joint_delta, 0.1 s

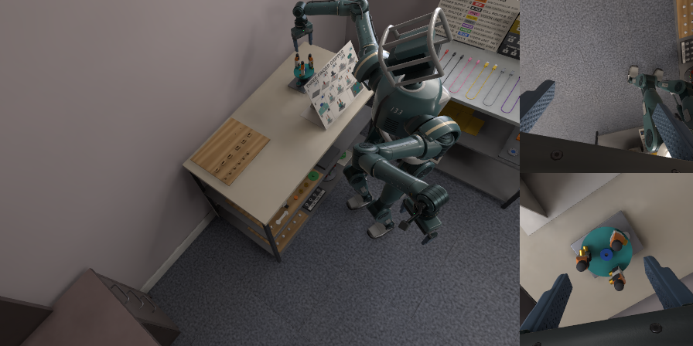R joints 54 117 -69 74 114 -88 40, 170 -698 294, 0 12 -99, 99 15 2, 81. L joints 104 -7 62 100 69 115 79, 314 475 461, 0 0 -100, 0 -100 0, 110. Torso joints 456. Base. Camera 779 719 1548, -6 -52 -85, -92 36 -15

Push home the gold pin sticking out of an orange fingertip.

R525511469515483522347460 B500500500
